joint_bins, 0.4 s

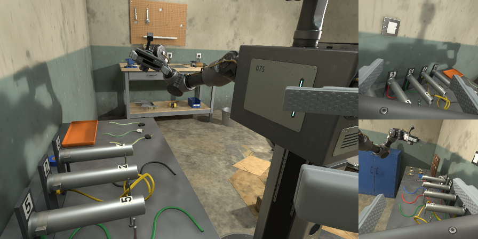R joints 24 63 15 122 -55 47 -121, 406 -292 364, 14 99 -7, 91 -10 40, 110. L joints 29 61 21 126 -60 12 -82, 497 340 394, 68 -73 -7, -72 -69 8, 110. Torso joints 691. Base. Camera 621 412 442, -40 -85 -36, -91 41 4

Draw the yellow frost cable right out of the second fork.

124 128 135 132 128 129 131 255 125 129 134 132 128 129 131 255 128 118 128 128
